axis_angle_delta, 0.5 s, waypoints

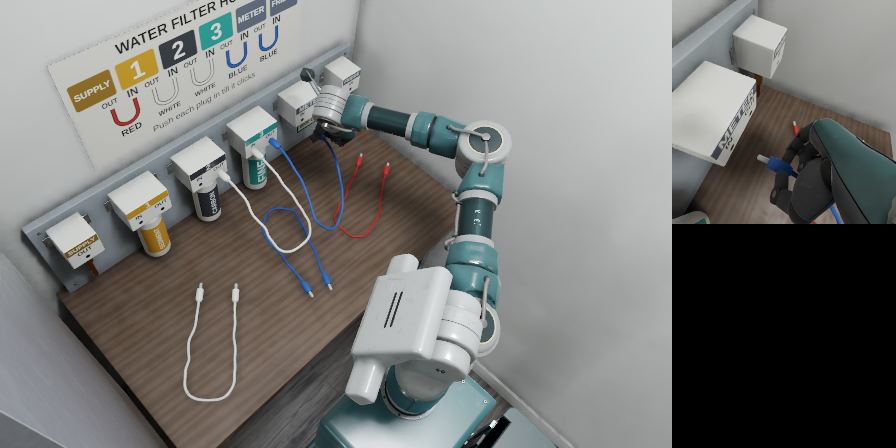R 622 -412 958, 34 23 -91, -6 -96 -26, 3, tips 18 34 106, 18 59 108, 6 45 62, -10 43 55, -22 41 50. Base. Camera 29 258 1916, 34 -45 -83, -71 -70 9

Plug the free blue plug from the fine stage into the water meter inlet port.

position: 0.9 0.0 0.1; rotation: 0.00 -0.63 0.77 2.3; gripper: 0.0; thumb: 0.0 0.9 -0.5; index: 0.2 -1.0 -0.5; middle: 0.0 0.0 0.0; ring: 0.0 0.0 0.0; little: 0.1 -0.1 0.1
base: 0.0 0.0 0.0
